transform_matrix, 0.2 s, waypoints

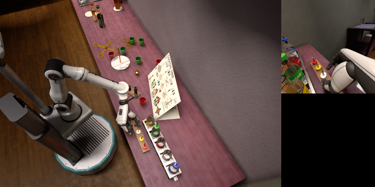R 260 -512 61, 11 -64 -76, -99 -17 0, 25, tips 22 34 176, 21 99 178, 9 61 105, -14 57 94, -30 55 84. Base. Camera -50 -840 1235, 40 35 -85, 65 -76 -1
matrix: 0.128 -0.985 0.111 0.260 -0.753 -0.170 -0.636 -0.512 0.646 -0.002 -0.764 0.061; gripper: 0.025; thumb: 0.022 0.034 0.176; index: 0.021 0.099 0.178; middle: 0.009 0.061 0.105; ring: -0.014 0.057 0.094; little: -0.030 0.055 0.084
base: 0.000 0.000 0.000

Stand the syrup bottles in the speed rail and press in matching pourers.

matrix: 0.128 -0.985 0.114 0.263 -0.751 -0.171 -0.638 -0.523 0.648 -0.004 -0.762 0.048; little: -0.030 0.056 0.084
